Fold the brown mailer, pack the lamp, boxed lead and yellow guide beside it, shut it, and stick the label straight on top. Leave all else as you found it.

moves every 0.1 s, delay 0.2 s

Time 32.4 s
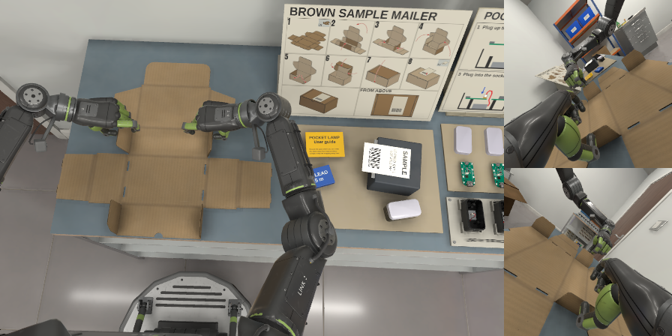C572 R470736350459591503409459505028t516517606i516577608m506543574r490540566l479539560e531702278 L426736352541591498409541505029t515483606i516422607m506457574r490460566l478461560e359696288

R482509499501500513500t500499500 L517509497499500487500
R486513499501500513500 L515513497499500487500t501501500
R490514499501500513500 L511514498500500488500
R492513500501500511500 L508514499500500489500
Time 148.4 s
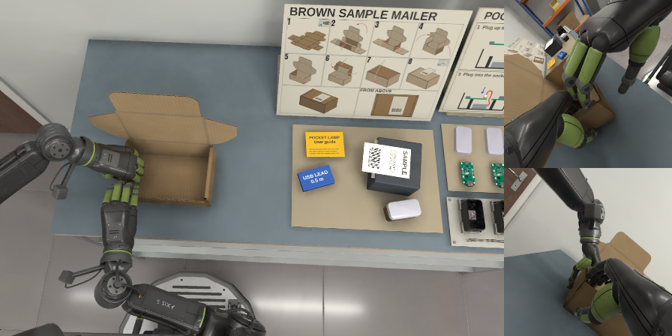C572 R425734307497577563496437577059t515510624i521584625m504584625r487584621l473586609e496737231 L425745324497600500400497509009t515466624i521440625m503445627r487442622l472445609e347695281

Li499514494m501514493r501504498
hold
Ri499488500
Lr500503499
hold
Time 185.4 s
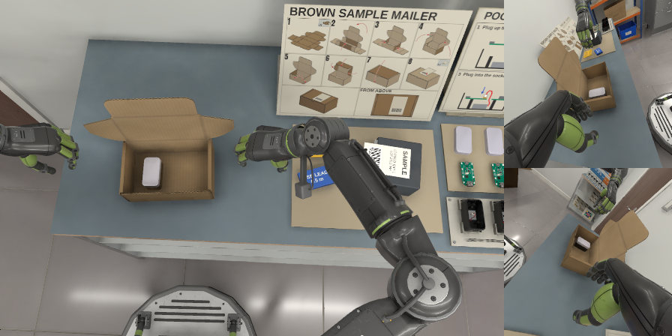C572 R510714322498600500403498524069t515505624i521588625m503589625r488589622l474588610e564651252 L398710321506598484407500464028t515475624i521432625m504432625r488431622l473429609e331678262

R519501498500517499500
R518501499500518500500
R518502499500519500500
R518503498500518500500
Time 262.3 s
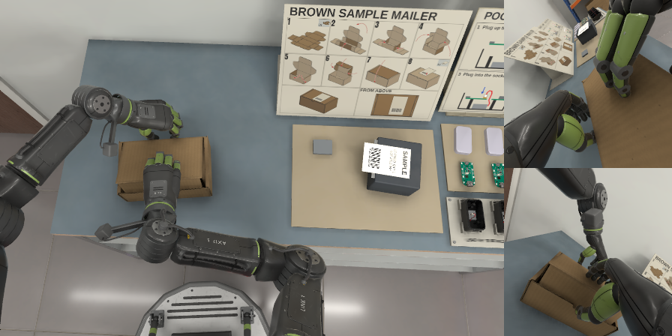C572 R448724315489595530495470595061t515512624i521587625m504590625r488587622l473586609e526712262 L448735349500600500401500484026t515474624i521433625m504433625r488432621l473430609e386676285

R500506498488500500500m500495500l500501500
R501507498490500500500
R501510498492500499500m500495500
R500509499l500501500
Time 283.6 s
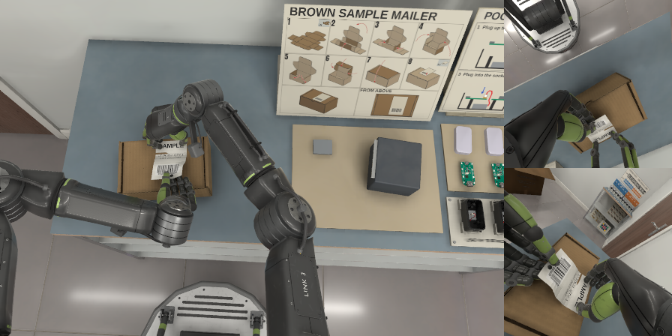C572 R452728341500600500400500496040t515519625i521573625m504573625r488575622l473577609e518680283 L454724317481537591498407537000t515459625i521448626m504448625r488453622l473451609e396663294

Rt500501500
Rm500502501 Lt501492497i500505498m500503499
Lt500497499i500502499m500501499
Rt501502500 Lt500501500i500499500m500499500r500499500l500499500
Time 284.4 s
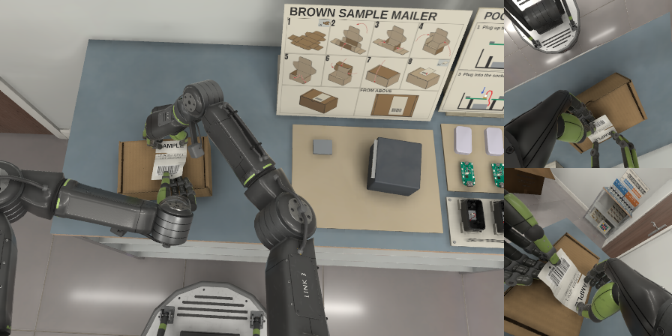C572 R452728341500600501400500496040t515519624i521574625m504573625r488575622l473577609e518680283 L454724317481537591498407537001t515462625i521446626m504446626r488450622l473449609e396663294

Li499487499m500490500r500492500l500491500
Li500499499m500491500r500493500l500496500
Li500503500m500491501
Rt500502499 Li500504500
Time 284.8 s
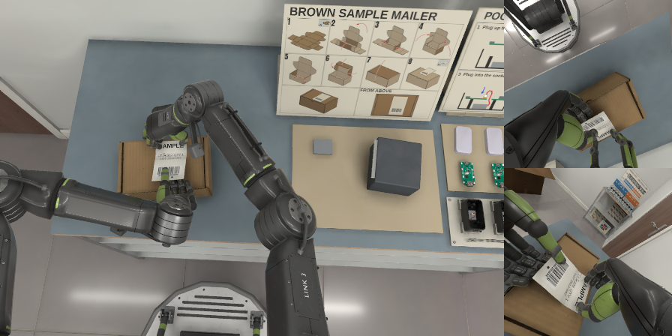C572 R452728341500600501400500496040t515519624i521575625m504574625r488575622l473577609e518680283 L454723318481537591497407537021t515471625i521431625m504439624r488439621l472434609e396662294

Rt500502500i500500501 Lm500490502
L500501497i500501500m499489502
R501505499 Lm499489503
Rt500502500m500503501 L500501498m499489503
L500501498m499489503
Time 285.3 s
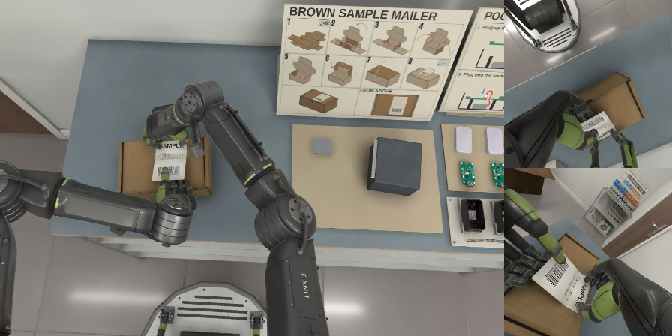C572 R452728341499600501400499496040t515519624i521574626m504574625r488575622l473577609e518680283 L454723318481537591497407537020t515472625i521435625m504438624r488435621l472433610e396662294

Ri500500499
Lm499490502
L500501498
L500501496m500490502
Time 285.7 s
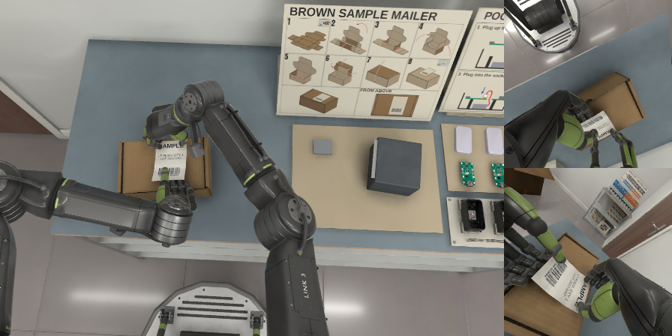C572 R452728341499600501400499496040t515519624i521574626m504574625r488575622l473577609e517680283 L454723317481537591498407537021t515472625i521435625m504436625r488435621l472433610e396662294

L500502494
Rm499502502 L500502493m500491502
L501502491i500501500
L501502489
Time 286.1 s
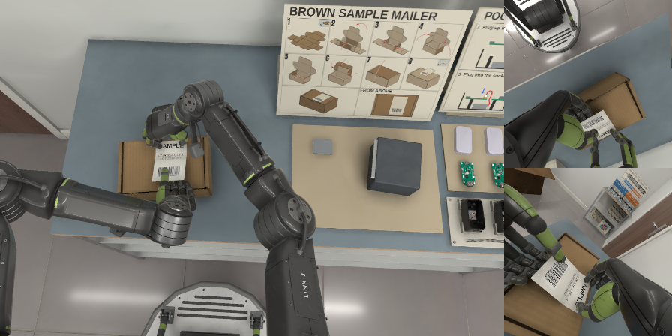C572 R452728341500600501400500496040t516519624i521574625m504575625r488575622l473577609e517680283 L454723317481537591497407537022t515472625i521434626m504435625r488435621l472433610e396662294

L501502486
L501502485i500503499m500493501
Rt498503499 L501502485
Rt498501499 L501502489i500501500m500495500
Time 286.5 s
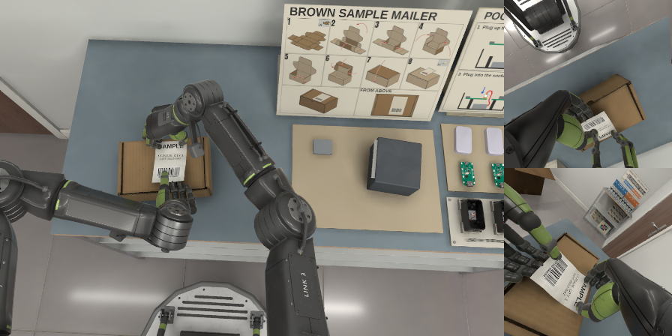C572 R452728341500600501400500496040t516519625i521574625m504574625r488575622l473577609e518680283 L454723315480536591497407536023t515472625i521434626m504433627r488435621l472433610e397663294

R502505498499500499500 Lm500504499
Rt499499500m500503501 Li500499500m500507499
Rt500498501 Lm500507499
hold
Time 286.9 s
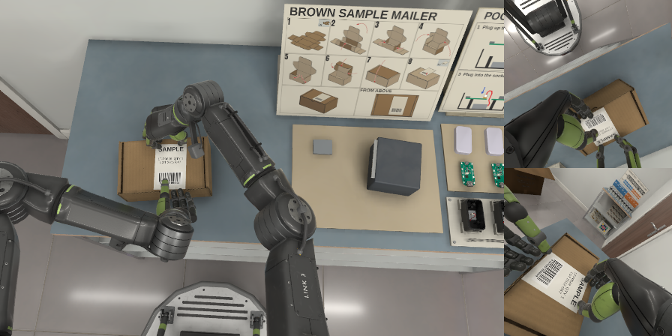C572 R452728341499600501400499496037t515522624i521574625m504574625r488575622l473577609e517680283 L454723311481537591498407537024t515472625i521436626m504428627r488435621l472433610e397664294

Ri500500501
Rt500497501
L501499500
Rt501497500m500504501
Rt501496500
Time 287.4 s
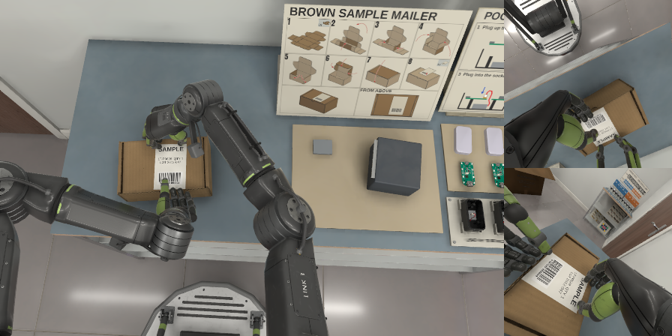C572 R452728341500600500400500496038t515521624i521574625m504574625r488575622l473577609e517680283 L454723311481537591498407537021t515472625i521435625m504435626r488435621l472433610e397664294

hold
hold
R501501498
R500497498500500499500m501503501
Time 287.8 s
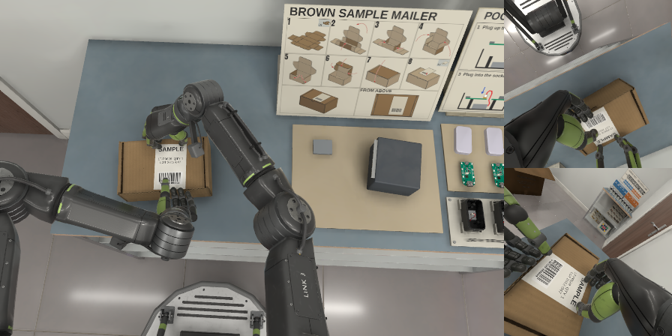C572 R452728341499600500400499496041t515518624i521574626m504574625r488575622l473577609e517680283 L454723311481537591498407537021t515472625i521435625m504435626r488435621l472433610e398664294

R499496494t500501500e506497501
R500497489m500501500e511499501
R502500491m500498499
R501503495m500497499
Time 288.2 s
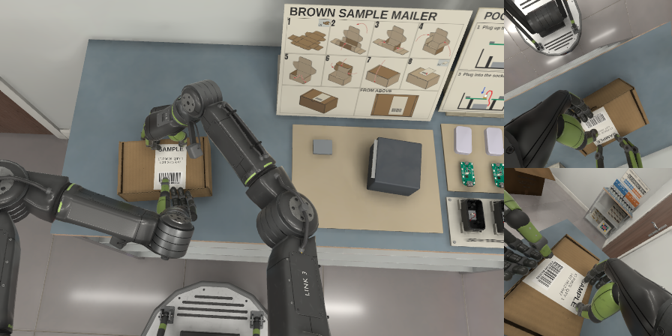C572 R452727340500600500400500496043t516518624i521574626m505577626r488575622l473577609e519679283 L454723312481537591498407537021t515472625i521435625m504435626r488435621l472433610e398664294

Rt499501500
R500501499m500498500
R500501500500499500500
R501500501
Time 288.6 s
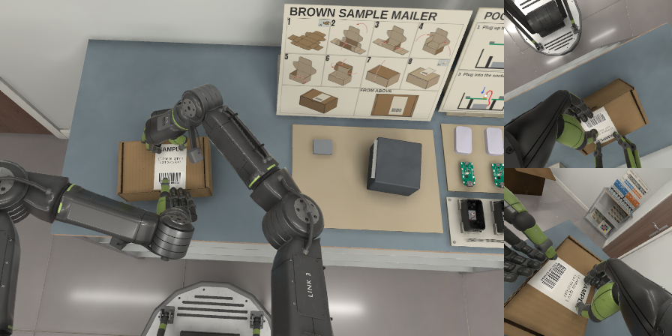C572 R452728338500600500400500496040t515519624i521574626m504575625r488575622l473577609e521680283 L454723311481537591498407537021t515472625i521435625m504435626r488435621l472433610e398664294

R501500502500499499500i500501499m499499500
R501500502500498499500
R501500502
R500500502500499500500m500501501
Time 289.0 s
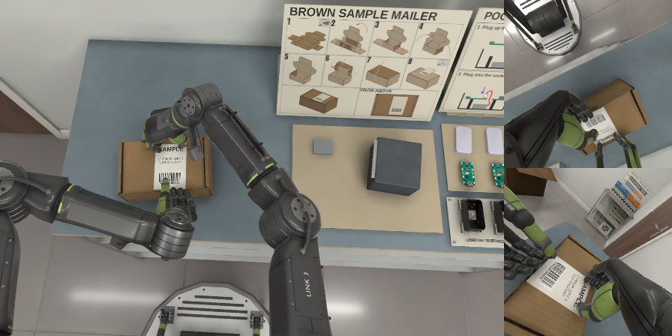C572 R452728339500600500400500494039t515519624i521574625m504573625r488575622l473577609e520680283 L454723311481537591498407537021t515472625i521435625m504435626r488435621l472433610e398664294

R500500501500498500500i500500501
R501500501
Rm500502501
Rm500502501
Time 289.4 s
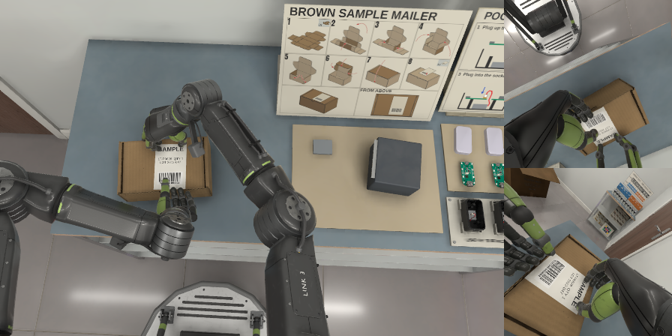C572 R452728340500600500400500491039t515519624i521574625m504573625r488575622l473577609e517678283 L454723311481537591498407537021t515472625i521435625m504435626r488435621l472433610e398664294

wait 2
R500496499m500502500 L500498489
R500493497e504495502 L499495479e504499501
R502493485500503500500 L495491476
R504496471500506500500m500499500 L490487477
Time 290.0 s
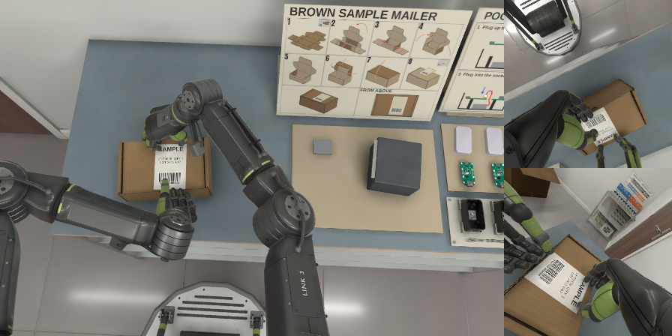C572 R452728340500600500400500491040t515519624i521574626m504574626r488575622l473577609e517678283 L454723310481537591498407537021t515472625i521435625m504435626r488435621l472433610e398664294

R504503474500505500500 L485484479e490485501
R502510488 L479481481e487475501
R500509498 L483486487e489483500
R499504499500500500500 L492494495e496495499
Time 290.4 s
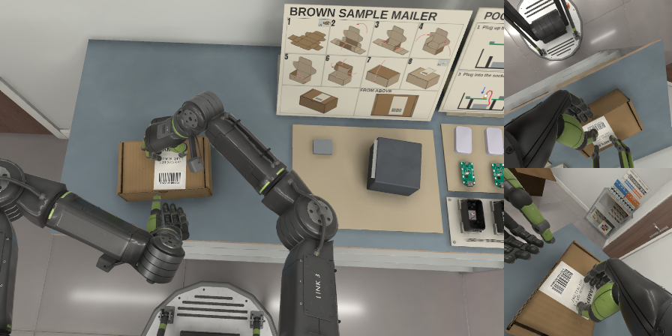C572 R453727332500600500400500497040t515519624i521574626m504574625r488575622l473577609e528682281 L450718300481537591498407537021t515472625i521435625m504435626r488435621l472433610e396660294

R500499499
R501494499i500502500m500503501
R500492489i500502500 L501500499
R500494474m500501500
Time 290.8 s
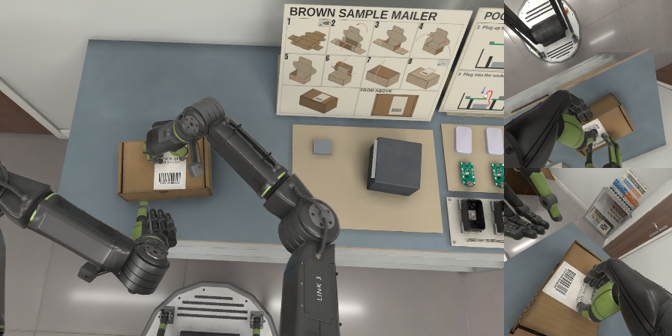C572 R453728331500600500400500498038t515519624i521573625m504573625r488575622l473577609e529683281 L445715297481537591498407537021t515472625i521435625m504435626r488435621l472433610e394656294

R501502475
R501509489m500499500
R500509498
hold
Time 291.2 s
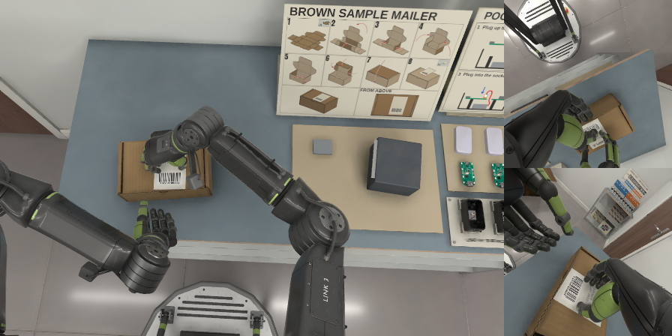C572 R453727324500600501400500498040t515519624i521574625m504575626r488575622l473577609e534685279 L445715297481537591498407537021t515472625i521435625m504435626r488435621l472433610e394656294

R501499500
R501493499
R501492490m500501500
R500495476
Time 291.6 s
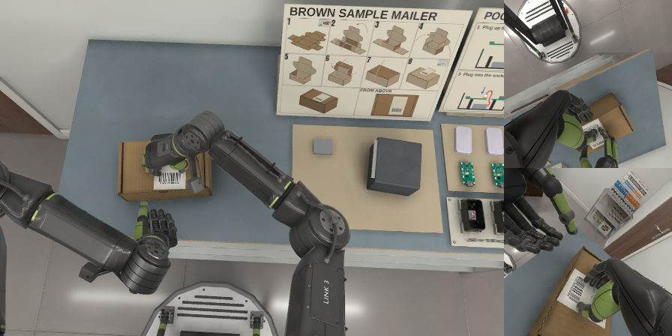C572 R453728324500600500400500498040t515519624i521574625m504574625r488575622l473577609e534686278 L445715297481537591498407537021t515472625i521435625m504435626r488435621l472433610e394656294

R501503477
R501509489
R500508498
R499504500
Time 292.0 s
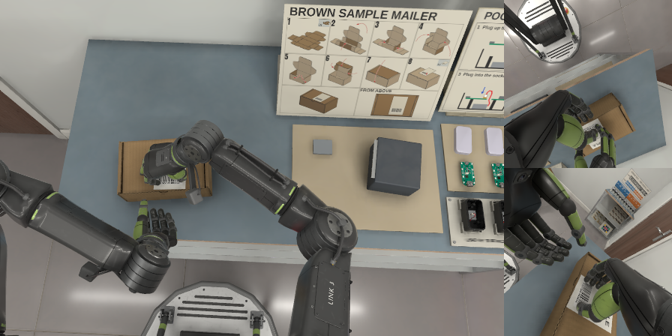C572 R453727317500600500400500498040t515519624i521574625m504574625r488575622l473577609e538687277 L445715297481537591498407537021t515472625i521435625m504435626r488435621l472433610e394656294

hold
hold
R501497500t500509500i500492500m500493501r500491500l500491500
R501492500t500512500i500489500m500489501r500487500l500488500
R500492499t500512500i500488500m500488500r500487499l500488500
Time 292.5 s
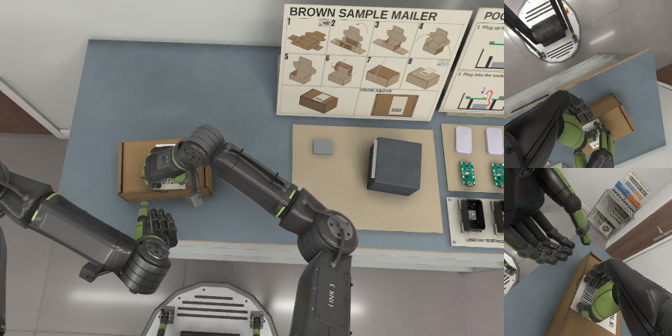C572 R453729316500600500400500498039t515519624i521573625m504573625r488575622l473577609e538688276 L445715297481537591498407537021t515472625i521435625m504435626r488435621l472433610e394656294

Rt500503499i500498499m500499499r500494499l500494500
R500498499t501508498i500496499m500498499r500497500l500497500
R500498499t500500499i500499500m500499500
Rt500505499i500496500m500496500
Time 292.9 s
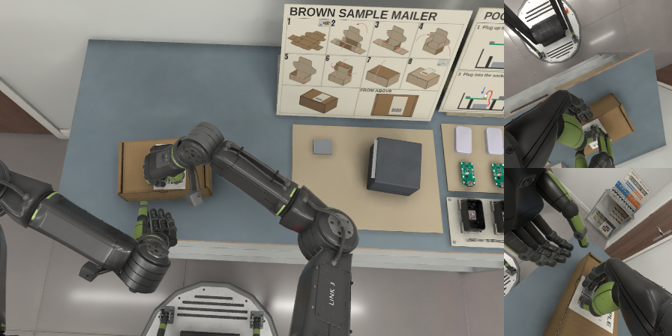C572 R453727316500600500400500498016t515531624i521562625m504563625r488561621l473563609e538687277 L445715297481537591498407537021t515472625i521435625m504435626r488435621l472433610e394656294

Rt501508498i499495499m500496499
Rt501511497i499494498
R500500499t500496501i500501500m500500501
R500505499t500497501i500500501m500499500
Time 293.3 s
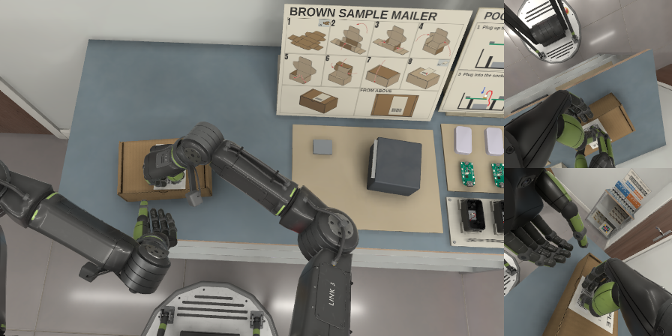C572 R453726316500600500400500498008t515537623i521559625m504560625r488560622l473562609e538687277 L445715297481537591498407537021t515472625i521435625m504435626r488435621l472433610e394656294

R500510499t499493502i500504501m500501500
R500508499t500503500i500499500m500499500
R501502499t499498502i500502501m500501501
R501496499t500501500i500500501m500501501
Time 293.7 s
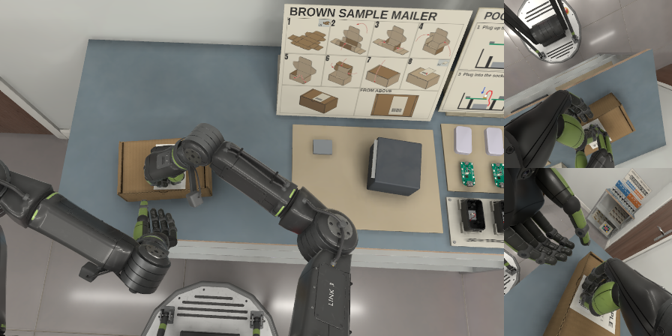C572 R453729317500600500400500498007t516536623i521558625m504559624r488560622l473562609e537688276 L445715297481537591498407537021t515472625i521435625m504435626r488435621l472433610e394656294

R501490502t500506498i500497499m500498500
R500490516t500498500i500501500m500501500
R500496528
R499504521
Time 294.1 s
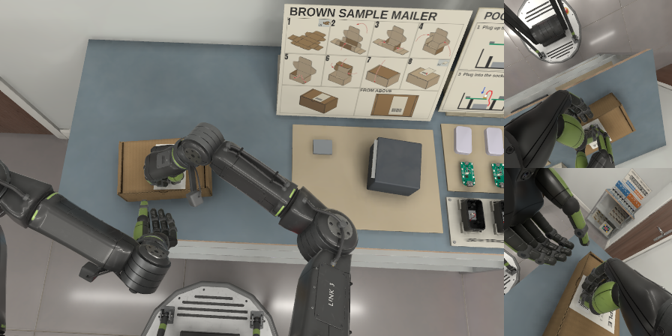C572 R453727317500600500400500498005t516538623i521557625m504559625r488560622l473562609e537687277 L445715297481537591498407537021t515472625i521435625m504435626r488435621l472433610e394656294

R500510507t500498501
R500507500
Rm500500501
R501497498e502496502
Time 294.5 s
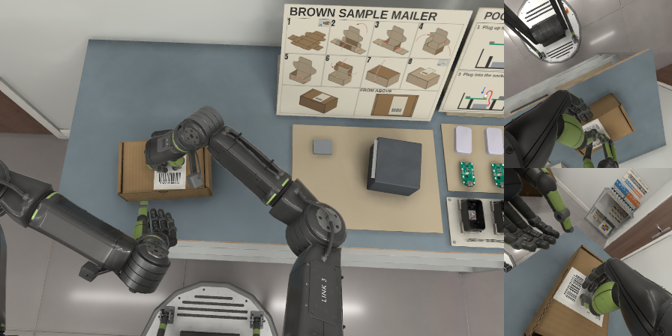C572 R453728326500600500400500498010t515534624i521559625m504559625r488560622l473562609e532686279 L445715297481537591498407537021t515472625i521435625m504435626r488435621l472433610e394656294

R501491502i501501501
R501491518
R500496530
R499504521
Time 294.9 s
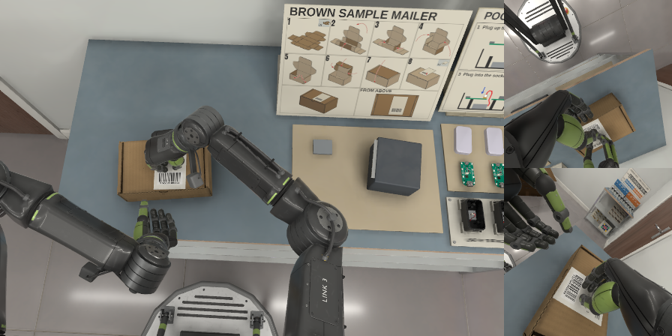C572 R453727326500600500400500498010t515534624i521560625m504559626r488560622l473562609e532684280 L445715297481537591498407537021t515472625i521435625m504435626r488435621l472433610e394656294

R499509506i499499499
R501507499
hold
R502504499i500501500m500501500
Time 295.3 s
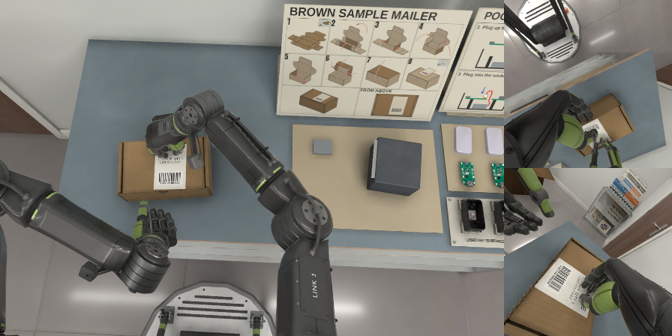C572 R452728335500600500400500497009t515534624i521559625m504558625r488560622l473562609e525681282 L445715297481537591498407537021t515472625i521435625m504435626r488435621l472433610e394656294

Rt500499500m500501500
hold
hold
R506482497500503500500t499491501i500507501m499509501r500507500l500506500
R513462495500506500500t499485501i500513501m499513501r500509500l500510500
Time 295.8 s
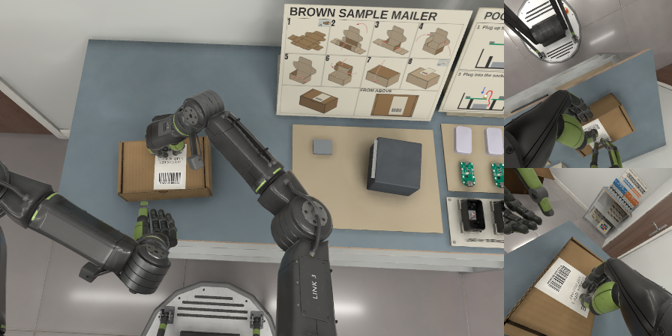C572 R453728335500600500400500498009t515535624i521559625m504559625r488560622l473562609e525681282 L445715297481537591498407537021t515472625i521435625m504435626r488435621l472433610e394656294

R525458491500507500500t500489500i500510500m500510500r500509500
R538468486500506500500t500496500i500504500m500503500e542492494
R545476484500506500500e546494489
R547480484499506500500m500499500
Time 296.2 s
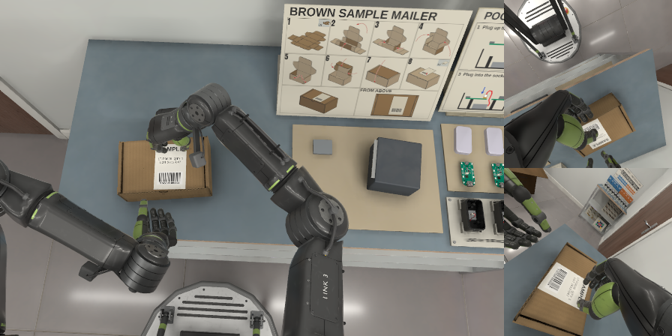C572 R458716333500600500400500505032t515523625i521570626m503570626r488568622l473571609e534679282 L445715297481537591498407537021t515472625i521435625m504435626r488435621l472433610e394656294

R547482485499505500500
R547482485499505500500
R547481484500505500500
R544483485500505500500
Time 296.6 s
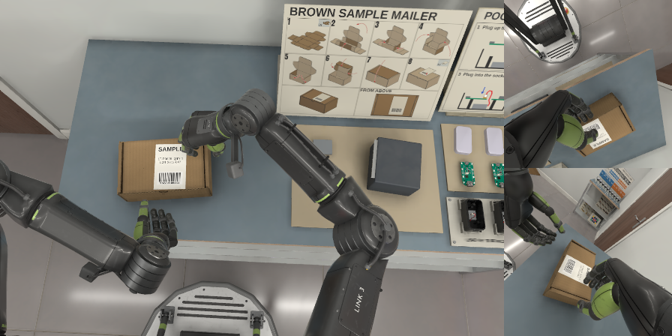C572 R479707327500600501401500513032t515523625i521570626m504570625r488570622l473572609e554677275 L445715297481537591498407537021t515472625i521435625m504435626r488435621l472433610e394656294

R527489490
R507496496499501500500
hold
hold
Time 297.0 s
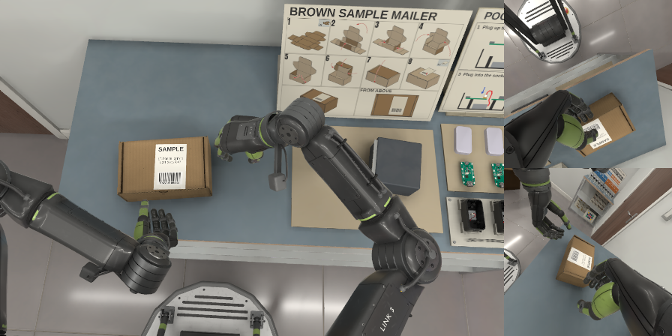C572 R497701321500600501402500520032t515523625i521570626m504570625r488570622l473572609e568675266 L446715297481537591498407537021t515472625i521435625m504435626r488435621l472433610e394656294

hold
hold
hold
hold
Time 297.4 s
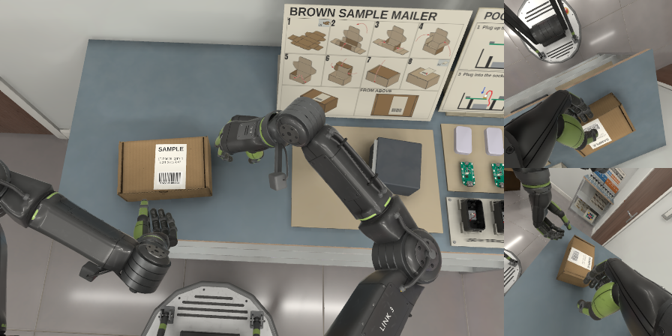C572 R496701321500600500402500520032t515523625i521570626m504570625r488570622l473572609e568675266 L445715297481537591498407537021t515472625i521435625m504435626r488435621l472433610e394656294

hold
hold
hold
hold
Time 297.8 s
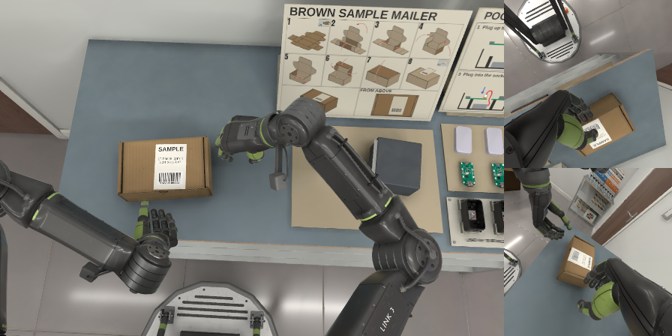C572 R496701321500600500402500520032t515523625i521570626m504570625r488570622l473572609e568675266 L445715297481537591498407537021t515472625i521435625m504435626r488435621l472433610e394656294

hold
hold
hold
hold
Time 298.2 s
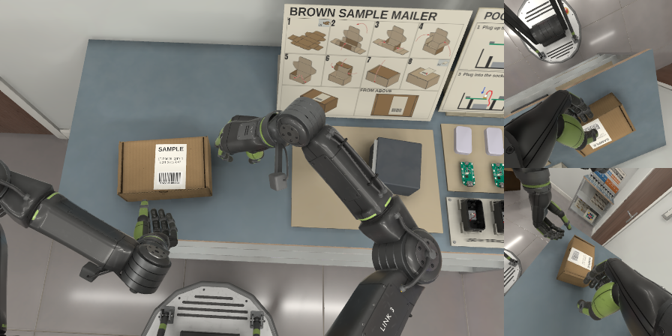C572 R496701321500600500402500520032t515523625i521570626m504570625r488570622l473572609e568675266 L445715297481537591498407537021t515472625i521435625m504435626r488435621l472433610e394656294

done
